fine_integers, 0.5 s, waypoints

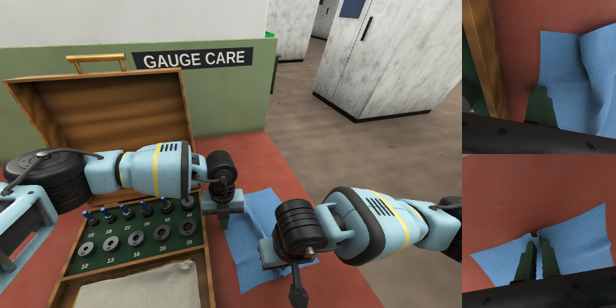R 313 -119 22, 0 -1 -100, -15 99 -1, 10. L 424 20 15, -18 -2 -98, 6 -100 1, 0. Base. Head 0 41. Camera 175 0 517, 75 0 -66, 0 -100 0
31334,-11909,2197,2286,-31293,107,967,42360,2032,1509,31149,929,-2819,0,0,0,0,-6,7203

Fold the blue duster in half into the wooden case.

31332,-11891,2196,2289,-31290,109,576,41164,3108,1401,31173,913,-2855,0,-5,9,0,14,7199
